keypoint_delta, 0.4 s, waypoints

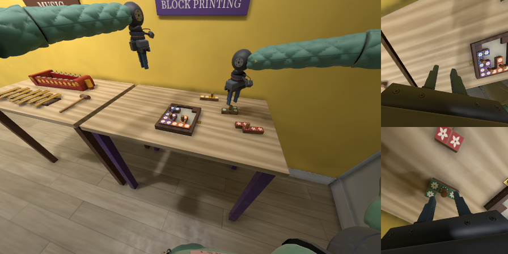R 231 361 626, 0 100 -1, -84 0 -55, 44. L -253 209 745, 0 100 0, 67 0 -74, 30. Camera 440, 0 66 75, 100 0 0

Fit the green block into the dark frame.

R501535500493500496506500506 L500500500500500500500500500
